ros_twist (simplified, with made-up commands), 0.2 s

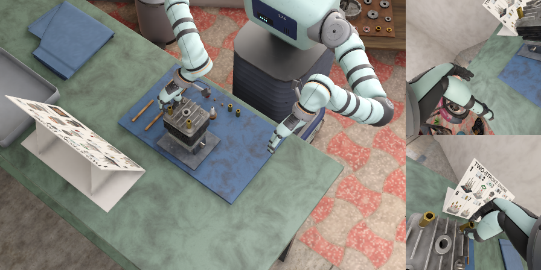R 640 -41 246, 2 -1 -100, 87 -50 2, 6, tips 12 26 104, 14 53 104, 6 37 58. L 540 307 286, 0 0 -100, -98 18 0, 81, tips 13 7 104, 17 -86 105, 3 -86 105. Base. Camera 1276 623 1719, -37 -31 -87, -62 79 -2

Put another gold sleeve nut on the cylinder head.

right_twist: {linear: {x: 0.000, y: 0.000, z: 0.000}, angular: {x: 0.00, y: 0.00, z: 0.00}}
right_gripper: {position: 0.001}
right_thumb: {thumb_x: -0.030, thumb_y: 0.019, thumb_z: 0.000}
right_index: {index_x: 0.030, index_y: -0.014, index_z: 0.000}
right_middle: {middle_x: 0.000, middle_y: 0.000, middle_z: 0.000}
left_twist: {linear: {x: 0.000, y: 0.000, z: 0.000}, angular: {x: 0.00, y: 0.00, z: 0.00}}
left_gripper: {position: 0.080}
left_thumb: {thumb_x: 0.000, thumb_y: 0.000, thumb_z: 0.000}
left_index: {index_x: 0.000, index_y: 0.000, index_z: 0.000}
left_middle: {middle_x: 0.000, middle_y: 0.000, middle_z: 0.000}
cmd_vel: {linear: {x: 0.000, y: 0.000}, angular: {z: 0.00}}
